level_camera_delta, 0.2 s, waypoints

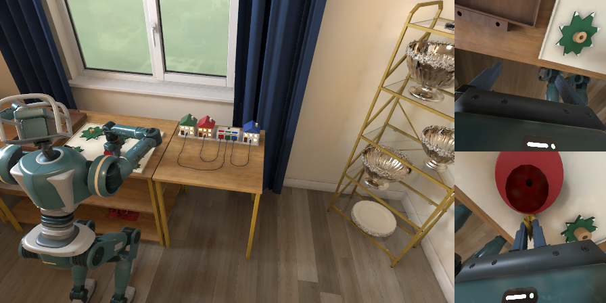R -616 1103 1283, 1 100 0, 52 0 86, 12. L -1062 995 1283, 0 100 0, 99 0 -14, 110. Base. Camera 1147, 3 63 78, 100 -4 0

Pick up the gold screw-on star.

R505484499500500500488
